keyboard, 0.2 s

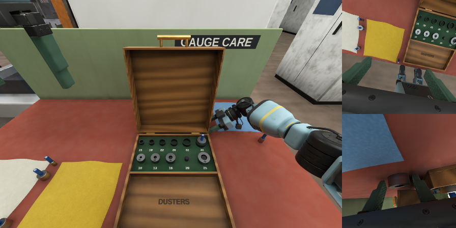R 192 498 463, -76 65 1, -1 0 -100, 55. L -231 93 190, 0 100 0, 100 0 0, 110. Base. Head 0 41. Camera 516, 0 66 75, 100 0 0

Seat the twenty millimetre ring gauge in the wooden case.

R> x38
